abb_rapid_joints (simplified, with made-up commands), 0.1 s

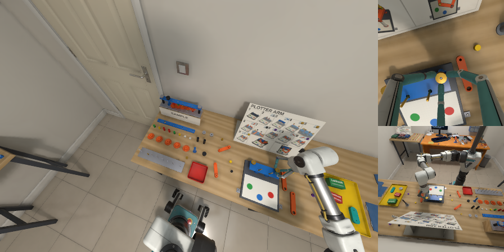R joints 108 63 -82 102 94 -101 166, 628 -388 865, 0 0 -100, -60 -80 0, 26, tips 0 -19 199, 17 10 199, -17 10 199. Torso joints 180. Base. Camera 241 22 1678, 44 24 -87, 47 -88 -1
MoveAbsJ [108.1,62.7,-82.0,101.6,94.5,-101.4,166.4], v10, fine, tool0;
g_MoveTo 26.2;
Set_thumb [0.0,-19.4,198.5];
Set_index [17.0,10.4,198.7];
Set_middle [-16.6,9.7,199.2];
Set_torso [179.7];
Set_base [0.0,0.0,0.0];

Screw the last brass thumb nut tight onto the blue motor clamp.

MoveAbsJ [107.5,62.4,-80.9,101.1,94.4,-102.1,140.3], v50, fine, tool0;
g_MoveTo 31.4;
Set_thumb [0.0,-22.4,198.5];
Set_index [20.0,12.4,198.7];
Set_middle [-19.6,11.7,199.2];
Set_base [0.1,-0.2,0.0];
